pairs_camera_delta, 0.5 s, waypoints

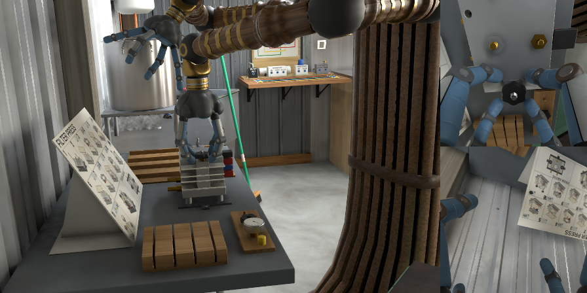R -250 -247 1438, -56 83 -3, -15 -14 -98, 150, tips 0 -85 179, 146 0 157, 0 85 179, -146 0 157. L -51 20 1265, 5 97 25, 67 -22 71, 57, tips 0 38 178, 38 1 178, 0 -39 179, -39 0 179. Base. Camera 484, -4 -97 -25

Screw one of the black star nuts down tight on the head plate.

R: position x=+0 y=+0 z=+0 grip=-1 thumb thumb_x=+0 thumb_y=+0 thumb_z=+0 index index_x=+0 index_y=+0 index_z=+0 middle middle_x=+0 middle_y=+0 middle_z=+0 ring ring_x=-1 ring_y=+0 ring_z=+0 | L: position x=+0 y=+1 z=-1 rotation rx=-2.6 ry=-51.5 rz=-13.5 grip=-11 thumb thumb_x=+0 thumb_y=-8 thumb_z=+1 index index_x=-7 index_y=+0 index_z=+0 middle middle_x=+0 middle_y=+8 middle_z=+0 ring ring_x=+8 ring_y=+0 ring_z=+0 | base forward=+0 left=+0 turn_left=+0.0
